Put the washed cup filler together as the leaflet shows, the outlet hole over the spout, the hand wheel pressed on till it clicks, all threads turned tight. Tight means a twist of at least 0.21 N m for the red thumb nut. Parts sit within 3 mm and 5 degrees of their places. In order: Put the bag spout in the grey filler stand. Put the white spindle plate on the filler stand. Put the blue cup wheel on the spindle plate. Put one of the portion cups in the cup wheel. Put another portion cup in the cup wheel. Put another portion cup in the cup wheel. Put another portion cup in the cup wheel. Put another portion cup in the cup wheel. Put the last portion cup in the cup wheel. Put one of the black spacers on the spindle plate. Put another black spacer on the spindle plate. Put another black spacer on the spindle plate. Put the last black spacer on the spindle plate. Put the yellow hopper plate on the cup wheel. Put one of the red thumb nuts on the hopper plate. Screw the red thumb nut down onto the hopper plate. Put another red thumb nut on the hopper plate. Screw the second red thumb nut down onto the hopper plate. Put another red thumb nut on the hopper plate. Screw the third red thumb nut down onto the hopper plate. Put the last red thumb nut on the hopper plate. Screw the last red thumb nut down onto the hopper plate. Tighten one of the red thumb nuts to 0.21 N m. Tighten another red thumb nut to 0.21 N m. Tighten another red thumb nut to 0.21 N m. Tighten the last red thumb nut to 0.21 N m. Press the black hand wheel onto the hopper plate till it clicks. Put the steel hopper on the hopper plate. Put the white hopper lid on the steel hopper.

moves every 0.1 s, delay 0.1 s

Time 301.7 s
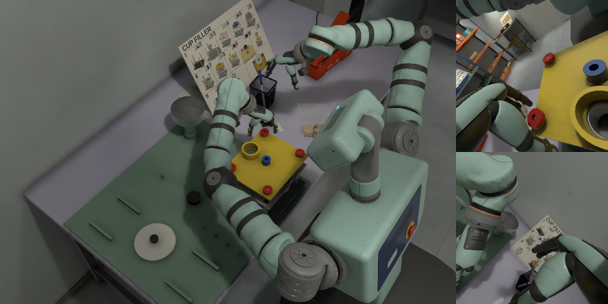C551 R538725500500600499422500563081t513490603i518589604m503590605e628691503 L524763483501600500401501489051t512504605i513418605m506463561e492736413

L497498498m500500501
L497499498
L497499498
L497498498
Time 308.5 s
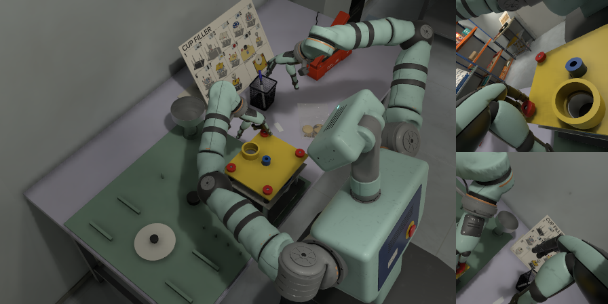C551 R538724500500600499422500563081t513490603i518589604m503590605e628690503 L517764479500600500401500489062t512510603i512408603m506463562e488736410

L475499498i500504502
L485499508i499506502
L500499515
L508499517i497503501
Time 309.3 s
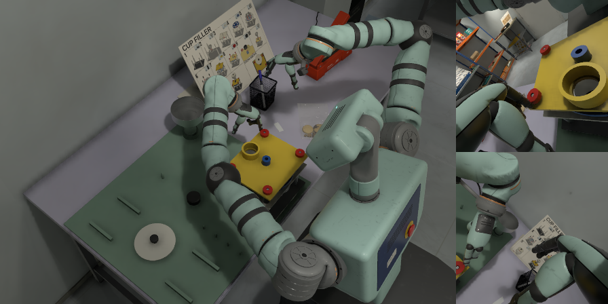C551 R537725501500600499422500563081t513490603i518589604m503590605e628690503 L515764486501600500401501489055t512510603i510422607m506463562e494733414

L503498481i501487496
L492499478i502497499
L488500479i502502501
L480499492
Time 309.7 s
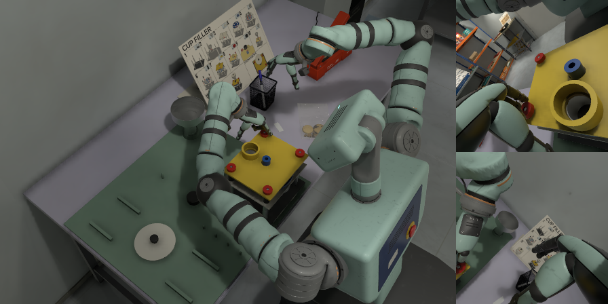C551 R538724500500600499422500563081t513490603i518589604m503590605e628690503 L517764478500600501401500489062t512510603i511409603m506463562e488737409

L475498506
L487499512
L502499514i498500500
L509499518i497497499
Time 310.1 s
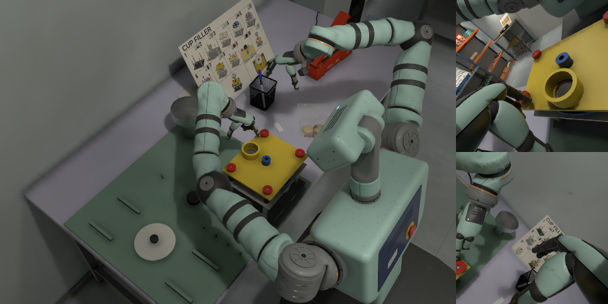C551 R537724500500600499422500563081t513490603i518589604m503590605e628690503 L509764480501600500401501489059t512510603i515415605m506463562e488735410

L513499519i497494497
L523498507i497490496
L530498493
L519499490i500495498
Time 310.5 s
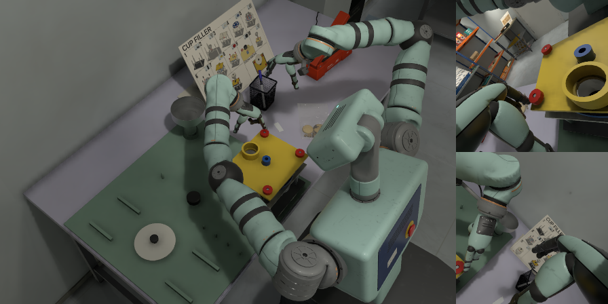C551 R538725501500600499422500563081t513490603i518589604m503590605e628690503 L517764486501600500401501489060t512510603i512414604m506463562e496733415

L505499494i501497499
Li501498500
hold
hold
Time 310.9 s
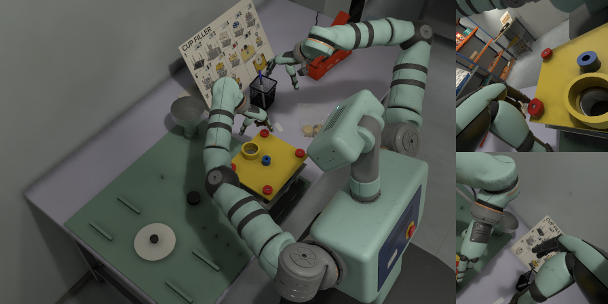C551 R537725500500600499422500563081t513490603i518589604m503590605e628690503 L520764484501600500401501489060t512510603i513412604m506463562e493735413

L501498498
L501498497
L501498497
L501498498
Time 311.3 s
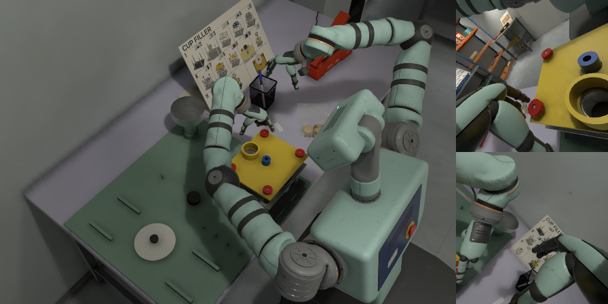C551 R538725500500600499422500563081t513490603i518589604m503590605e628690503 L520764484501600500401501489061t512510603i513411604m506463562e493735413

hold
hold
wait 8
L496499492500500501500
L491499486
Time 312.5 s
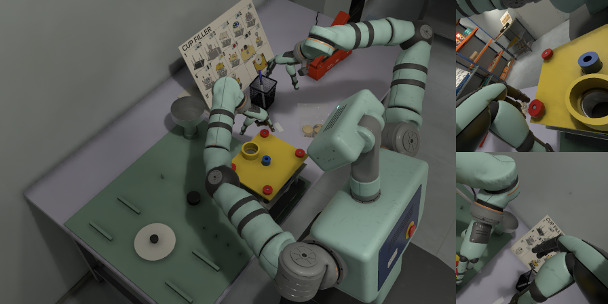C551 R538725500500600499422500563081t513490603i518589604m503590605e628690503 L520764484500600500401500489061t512510603i513411604m506463562e493735413

L490499480
L489498479
L480499491i500502501
L474499505
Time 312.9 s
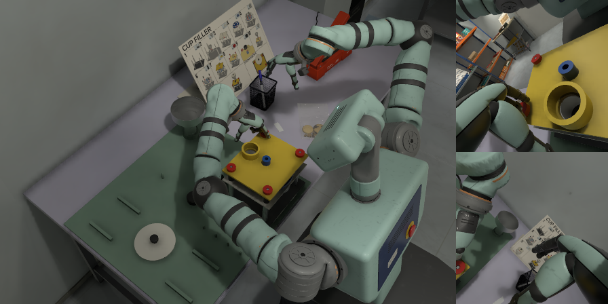C551 R537725500500600499422500563081t513490603i518589604m503590605e628690503 L514764477499600501401500489061t512510603i513410603m506463562e486738407

L487499512
L502498514i498503501
L510499518i497500500
L513499519i497496498
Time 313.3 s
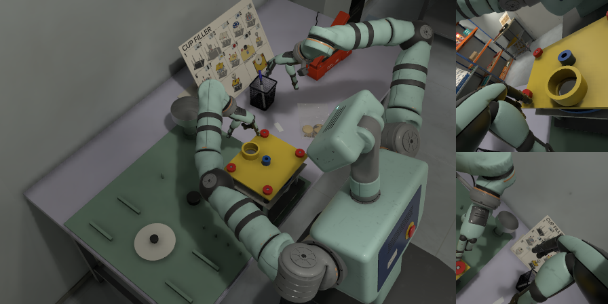C551 R537725500500600499422500563081t513490603i518589604m503590605e628690503 L510764482500600500401500489058t512510603i515417606m506463562e490735411

L523498507i497492497
L530498493i498491497e492507494
L520498490i499493497
Li501495498
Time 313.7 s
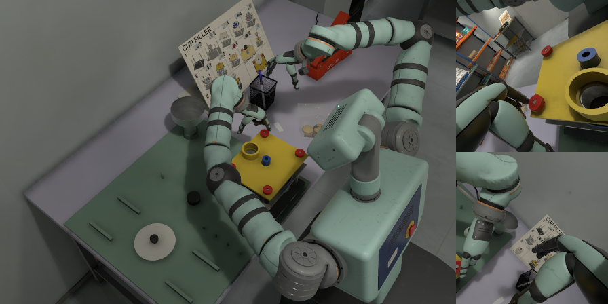C551 R538725501500600499422500563081t513490603i518589604m503590605e628690503 L519764485499600500401499489061t512510603i511412604m506463562e494734414

Li501500500
L501499499
Li501502501
hold
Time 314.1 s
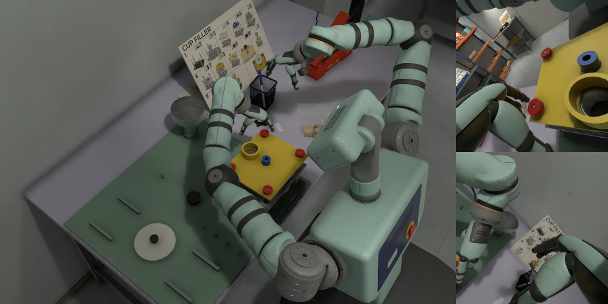C551 R538725500500600499422500563081t513490603i518589604m503590605e628690503 L520764484500600500401500489061t512510603i512410603m506463562e493734413

hold
hold
hold
hold
hold
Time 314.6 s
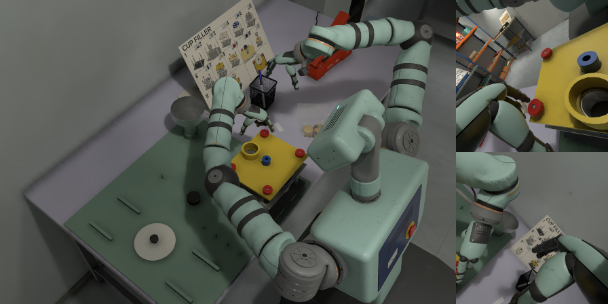C551 R538725500500600499422500563081t513490603i518589604m503590605e628690503 L520764484500600500401500489061t512510603i513411604m506463562e493734413

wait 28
L500489497t500492502i500509502
L500479496t500490502i500510502
L501476491500497500500t500491501i500509501
L502477485500493500500i500505500
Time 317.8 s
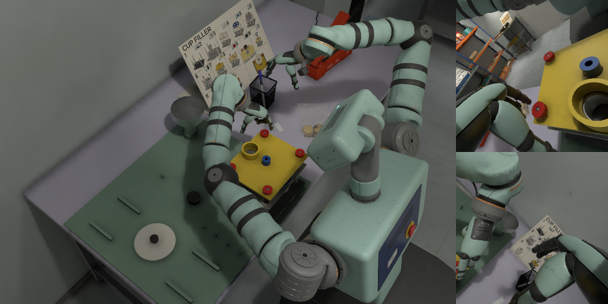C551 R538725500500600499422500563081t513490603i518589604m503590605e628690503 L520760484500600500401500489052t512505605i513418605m506463562e493732413

L502481482500488500500t500497500i500504500
L502487481500484500500t500496500i500505500
L502491481500482499500t500496500i500505500
L502492481500482499500i500505500
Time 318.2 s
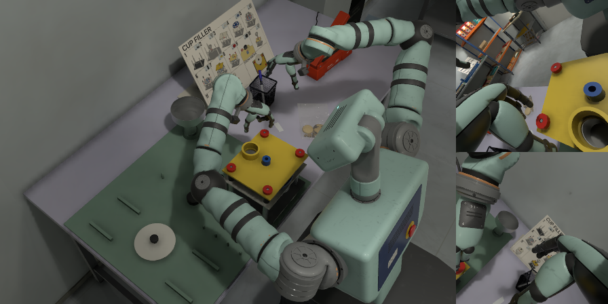C551 R538725500500600499422500563081t513490603i518589604m503590605e628690503 L520752477499600500404499472043t512499605i513424605m506463562e484731406

L502494480500483500500t500497500i500505500
L502496478500485500500t500497500i500505500
L502500480500491499500t500497500i500505500
L502503483t500497500i499505500
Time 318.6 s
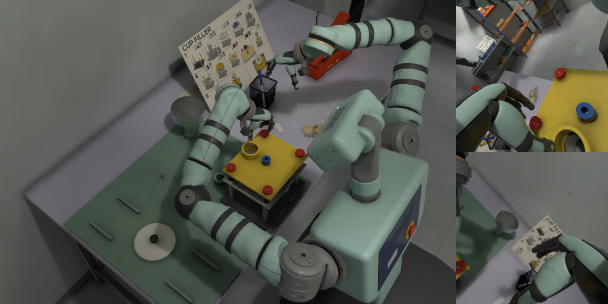C551 R538725500500600499422500563081t513490603i518589604m503590605e628690503 L521750469499600501415499448036t512495605i513431605m506463562e475731396

L502502490t500497500i499505500
Lt500496500i500505500
Lt500496500i500505500
Lt500496500i500506500
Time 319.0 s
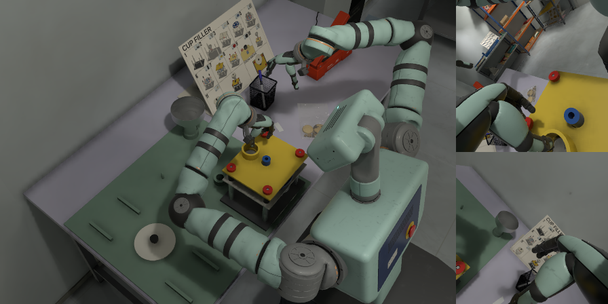C551 R537725500500600499422500563081t513490603i518589604m503590605e628690503 L522751465499600501416500446029t512491605i512437605m506463562e472732392

L500499498t500496500i500506500
Lt500495500i500506500
Lt500495500i500506500
L499499499t500495500i500506500
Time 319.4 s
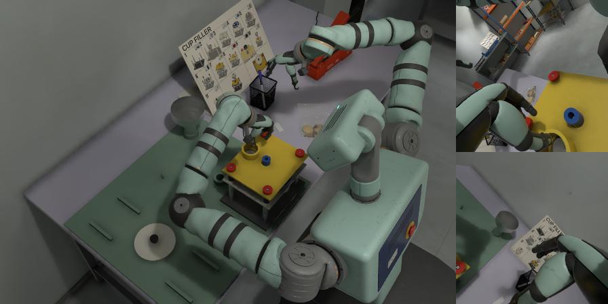C551 R538725500500600499422500563081t513490603i518589604m503590605e628690503 L522752465500600500416500446021t513487605i513443606m506463562e472732392

Lt500495500i501506500
Lt500495500i501506500
Lt500494500i501506500
Lt500494500i501506500
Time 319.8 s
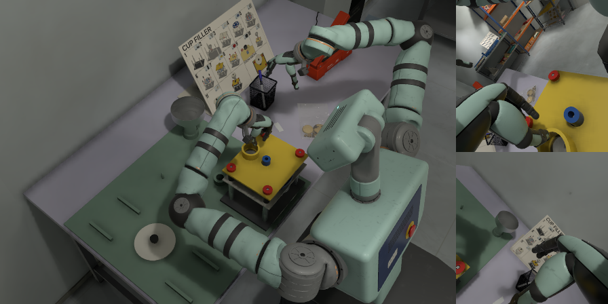C551 R538725500500600499422500563081t513490603i518589604m503590605e628690503 L521752465500600500416500446012t513481605i513450606m506463562e472732392

Lt500494500i501506500
R501496498 L501497498t500494500
R501490497e498499503 L501491498t500494500i500503499e502489498
R502482497501500501500e497493504 L501482497t500494500e505478496
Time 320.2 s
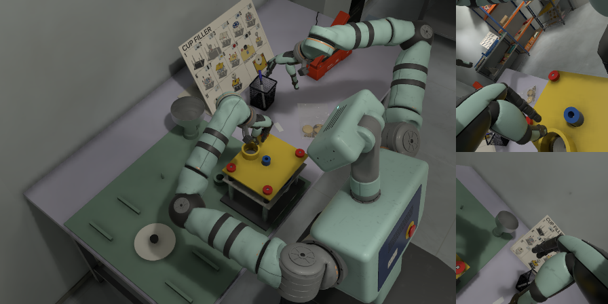C551 R538724500500600499422500563081t513490603i518589604m503590605e628690503 L521751465500600500416500446001t513474605i514458605m506463562e472732392

R502475497e498484502 L502474497500500501500t500494499e508472495
R502471497e497481500 L502471497t500494500e509471496
R501474498e496482500 L501475498t500493500e508475496
R499478499e497483500 L499478499t500496499i500499500e508478497
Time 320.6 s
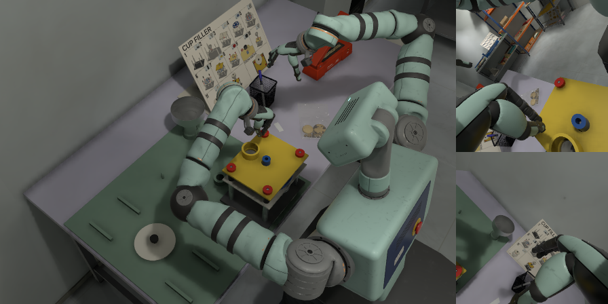C551 R538714500499600500422499563081t513490603i518589604m503590605e628685504 L522741464498600500416499446000t513469605i514459605m506463562e475720390

R498481500e498483500 L498481500i500501500e508480497
R499481499e498483500 L499481500t500499499i500499500e508480497
R500479499500500500500e497483500 L500480499t500496499i500502500e508480497
R500481499e497484500 L501481498t501494498i501505498m500500498e508482497
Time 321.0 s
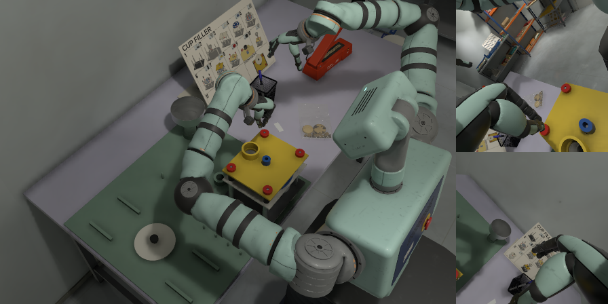C551 R538705500499600500422499562081t513490603i518589604m503590605e628677504 L522733465499600500416499446000t512468605i514458605m506463562e478710389

R499487499e497486501 L500487499500500499500t501493498i501507498m500500497e507486497
R499495499500500499500e496495502 L499495499t501495499i501504499e504495499
Lt501497499i500501500
R498500500500500500500 L499500499t501495498i501502499
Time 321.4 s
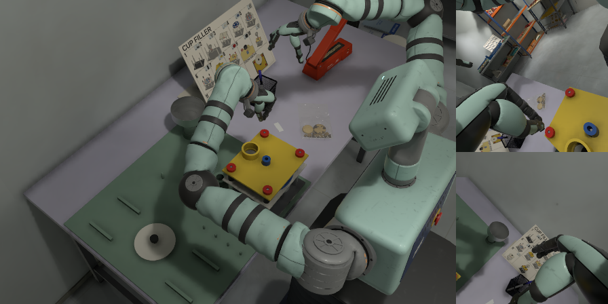C551 R538700500500600500422500563081t513490603i518589604m503590605e627671504 L522727464500600500416500446000t512467605i514459605m506463560e481704387

Lt501496498
Lm500500499
Lt501497499i499500500
L501497498t500496499i500500499m499500500
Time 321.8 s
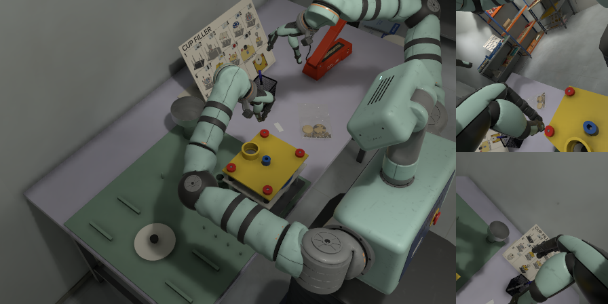C551 R537701501500600499422500563081t513490603i518589604m503590605e627672504 L521728465500600500416500446000t512468605i515460605m506463559e481704387

Lt500498500i500497501m500500502
Lt500509502i499484504m499501512
Lt500523502i500467503m499489531
Lt501532500i504462500m499463542
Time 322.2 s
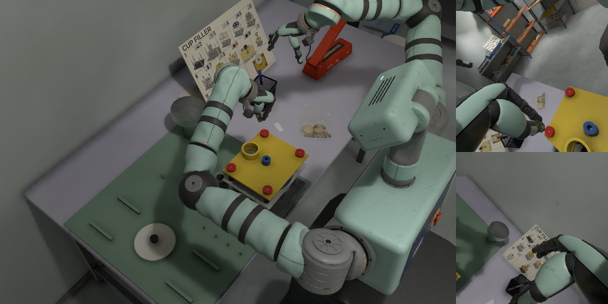C551 R537700500500600499422500563081t513490603i518589604m503590605e627672504 L521728465500600500416500446000t512469605i515456606m505464562e481704388

Lt501532498i504467497m501454533
Lt500524496i505481496m501461515
Li503490497m501478503
Lm501488500
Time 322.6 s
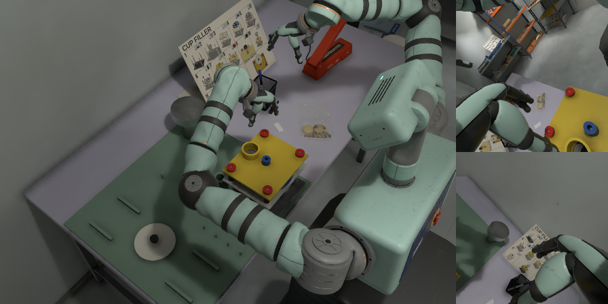C551 R537700500500600499422500563081t513490603i518589604m503590605e627672504 L521728465500600500416500446074t513504605i518414605m505422606e481704388

hold
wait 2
R501498498
Lt500493502i501500500m500502500
L501499493t500487502i500506500m500508500
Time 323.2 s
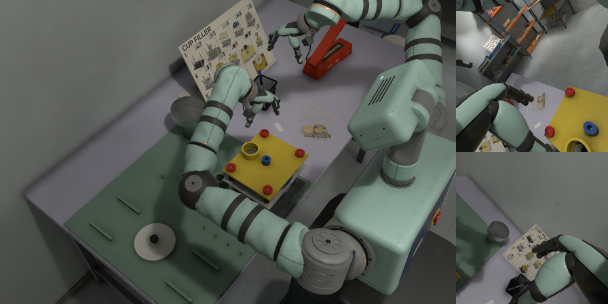C551 R538700500500600499422500563081t513490603i518589604m503590605e627672504 L521727465500600500416500446081t512511603i520414605m506411606e481704388

L501500487t500484501i500510500m500511500
L502505480500497500500m500511500
L503510475500493500500t500491499i500508499m500511499
L502513474500488500500t500495500i500510500m500512500
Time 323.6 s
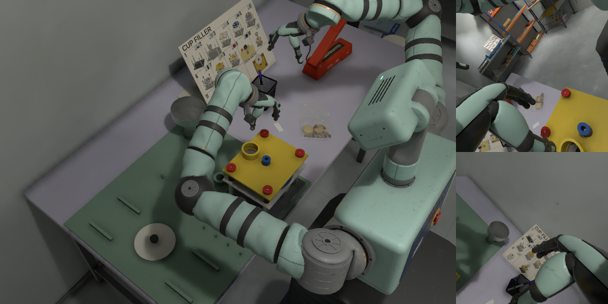C551 R538700500500600499422500563081t513490603i518589604m503590605e627672504 L522729460500600500417500445061t512496605i520424606m506421606e478705383

L502513476500484500500t500493500i500509500m500511500
L503512478500483500500t501493500i500499500m499500500
L503513478500483499500t500499500i500501500m500501500
L502514478499483499500t500501500i500502500m500502500
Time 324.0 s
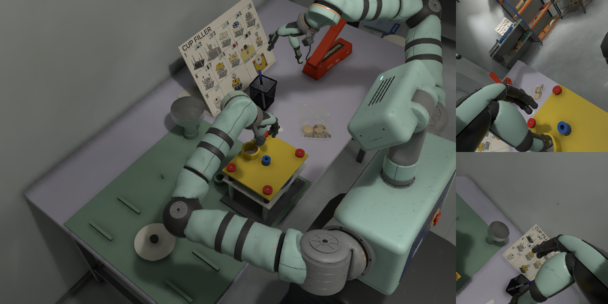C551 R538700500500600499422500563081t513490603i518589604m503590605e627672504 L523735450499600501431500428043t513488604i520433606m506432605e473708372

L502514479499483500500t500497500i500506500m500506500
L502514479500482500500t500499500i500503500m500503500
L503515479500482500500t500496500
L503516480500483500500t500501500
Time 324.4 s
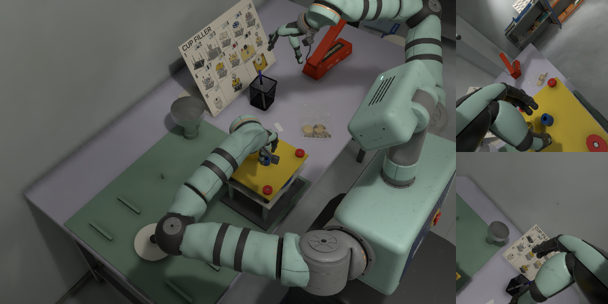C551 R538700500500600499422500563081t513490603i518589604m503590605e627672504 L524742441500600500453500412038t513486604i520435606m505435605e470709362

L503516481500483500500t500501500
L503518481500484500500t500501500
L502520482500486500500
L502519486500491500500
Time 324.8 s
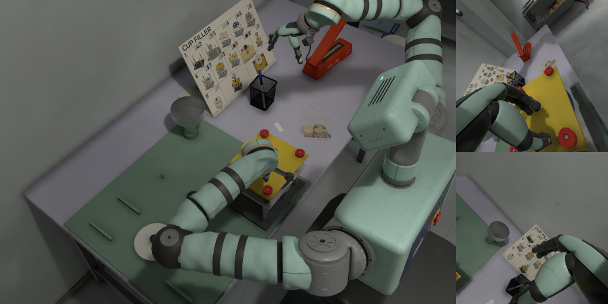C551 R538700500500600499422500563081t513490603i518589604m503590605e627672504 L524750433499600500477500403039t513487605i520435606m505435605e469711356

L501517491
L501510495
hold
hold
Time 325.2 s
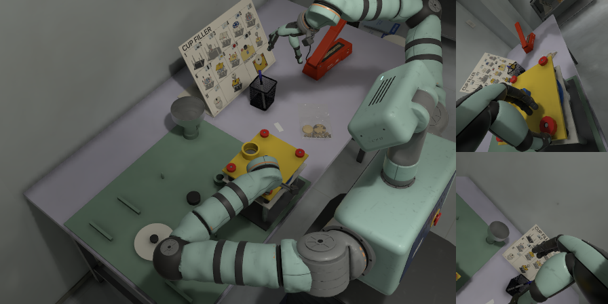C551 R537700500500600499422500563081t513490603i518589604m503590605e627672504 L525758429500600501485500401039t513487604i520435606m505435605e469716353

hold
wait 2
L501498500
hold
hold
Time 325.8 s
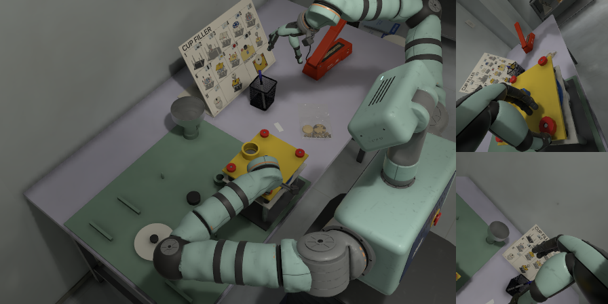C551 R537700500500600499422500563081t513490603i518589604m503590605e627672504 L525757429499600500485500401039t513487604i520435606m505435605e469716353

hold
L500502499500500499500
L500506499
L500509499
L501510499
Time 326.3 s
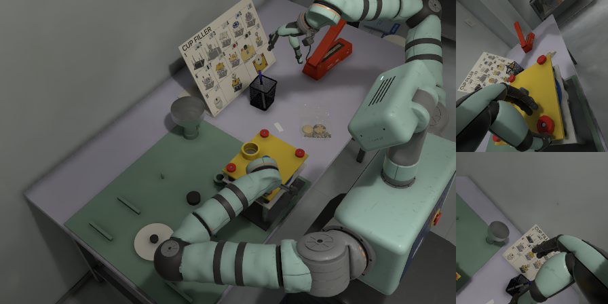C551 R538700500500600499422500563081t513490603i518589604m503590605e627672504 L525760429500600500485500401039t513487604i520435606m505435605e469718353

L501509499
L501507499
L501504499
hold
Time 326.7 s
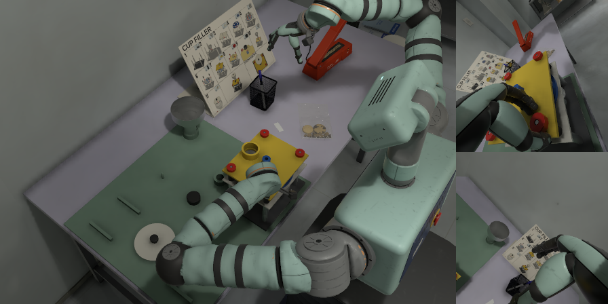C551 R538700500500600499422500563081t513490603i518589604m503590605e627672504 L525764429500600500485500401039t513487604i520435606m505435605e470721352

hold
hold
L500500498t500495500i500506500m500505500
hold
L500500499499500500500t500495500i500506500m500505500
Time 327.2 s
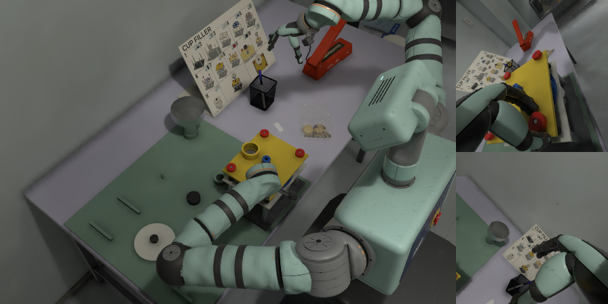C551 R538700500500600499422500563081t513490603i518589604m503590605e627672504 L525764429500600500485500401035t513485605i520438606m505437605e470722352

L500499499t500496500i500506500m500505500
Lt500496500i500506500m500505500
Lt500496500i500507500m500505500
Lt500495500i500501499m500501500
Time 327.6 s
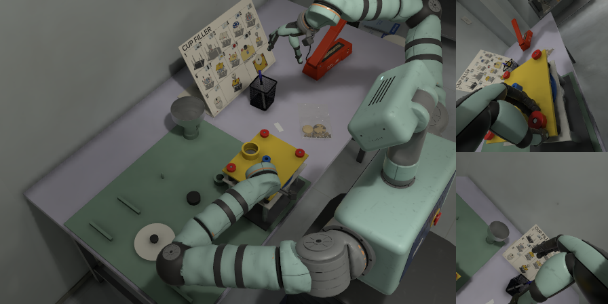C551 R538700500500600499422500563081t513490603i518589604m503590605e627672504 L525764429500600499485499401024t513480605i520444606m505443606e470722352

Lt500494499i499505499m500503499
Lt501482494i498511496m499509496
L500499499501503500500t503472488i498517494m499515493
L500499499500519501500t503470487i497518493m499516493e499500493
L500499499500537501500t503470487i497518493m500516493
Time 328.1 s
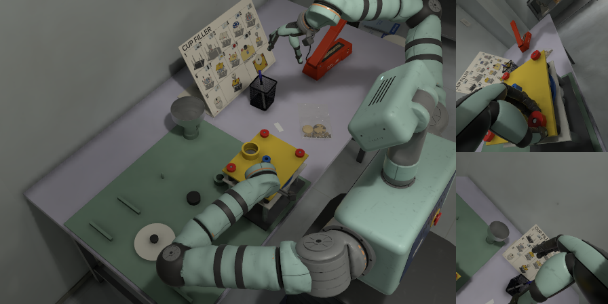C551 R538700500500600499422500563081t513490603i518589604m503590605e627672504 L525765429500600499479499402020t513477604i521446605m505444605e470722352

L500498499500545500500
L500498499500547499500e500496508
L500498499500547499500
L500498499500547500500
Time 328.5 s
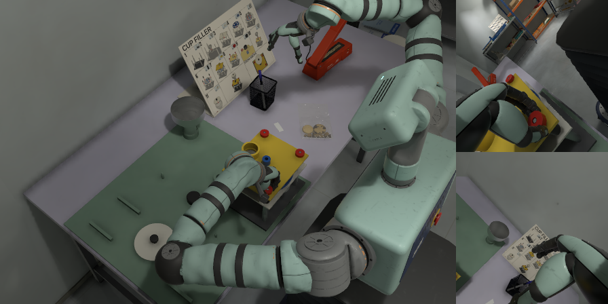C551 R538700500500600499422500563081t513490603i518589604m503590605e627672504 L525765429499600499423499436019t514477604i520446605m506445605e469720352

L500498499500547500500
L501498500500544499500
L501498500500527499500
L501498499500510500500
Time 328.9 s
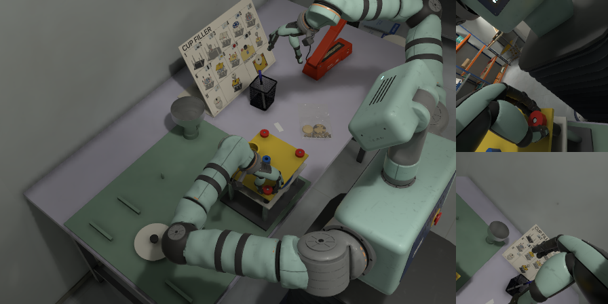C551 R538700500500600499422500563081t513490603i518589604m503590605e627672504 L525765429500600500400500495019t515477604i520446605m506445605e472720363

hold
Lt499473489i498516494m498513494
L501498499500502500500t498479492i499513496m499510496
L501498499500513500500
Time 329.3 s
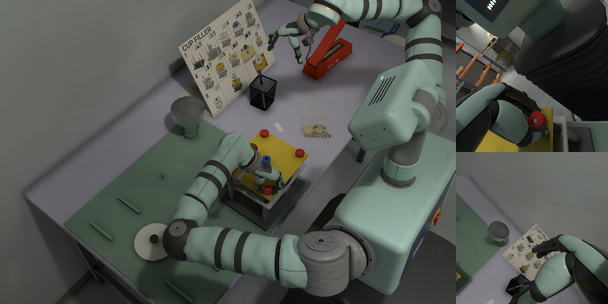C551 R537700500500600499422500563081t513490603i518589604m503590605e627672504 L525765429500600499400500500019t515477604i520446605m505445605e472720365

L501498499500526500500t499476491i498514496m500512496
L501498500500531500500t500477492i497512496m499511496
L501498500500530500500t501474490i497514495m499513494
L501498500500519500500t501471488i497515494m499514493
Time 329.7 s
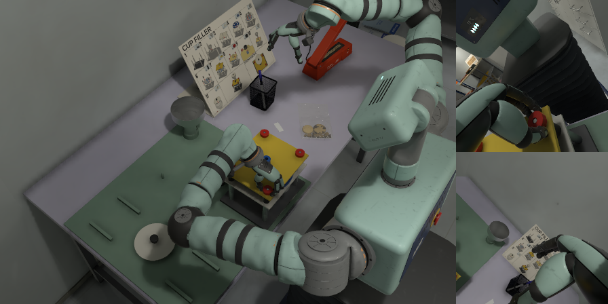C551 R537700500500600500422500563081t513490603i518589604m503590605e627672504 L525765429500600500407500536020t514478604i521447606m505445605e475719373

Lt501469487i497516494m500515493
hold
Lm500514494
L501498500501503500500
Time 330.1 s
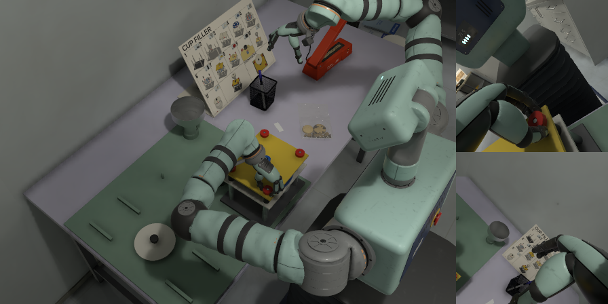C551 R537700500500600500422500563081t513490603i518589604m503590605e627672504 L525765429500600499411500546019t514478604i521447606m506445605e476718377

L501498499501514500500
L501498499500525500500
L501498500500531500500
L501498500500530500500
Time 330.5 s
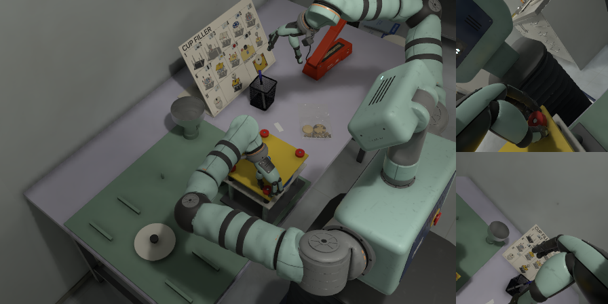C551 R537700500500600499422500563081t513490603i518589604m503590605e627672504 L525765429500600500426501567019t514477604i521447606m506445605e478716381

L501498499500519501500
hold
L501498499500502500500t498470487
hold
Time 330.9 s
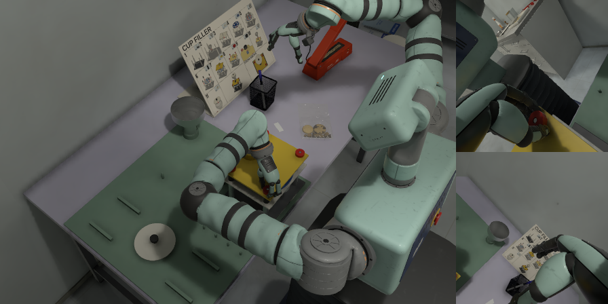C551 R538700500500600499422500563081t513490603i518589604m503590605e627672504 L525765429500600500443500582019t516477604i521446606m506445605e481714386

hold
Lt498477492i497513496m499511496
Lt499492498i499504499m500504499
Lt500501500i500499500m500499500
Lt500501500
Lt499501500i500499500m500498500
